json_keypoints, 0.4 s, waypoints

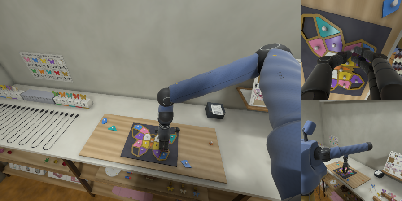R 585 -245 52, 0 0 -100, -94 33 0, 0, tips 0 -12 176, 15 14 178, -15 8 177. Head -17 38. Camera 139 -32 794, 75 -23 -62, -29 -96 0
{"arm": {"points": [585.7, -245.1, 171.9, 594.9, -248.2, 51.8, 575.6, -241.4, 51.9], "thumb": [0.0, -11.6, 176.4], "index": [15.2, 14.4, 178.2], "middle": [-15.2, 8.3, 176.9]}, "head": [-0.298, 0.668]}

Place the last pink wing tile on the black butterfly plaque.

{"arm": {"points": [586.0, -245.1, 167.6, 595.8, -248.5, 47.5, 575.1, -241.3, 47.6], "thumb": [0.0, -12.9, 176.2], "index": [15.2, 16.0, 178.3], "middle": [-15.2, 8.4, 176.9]}}
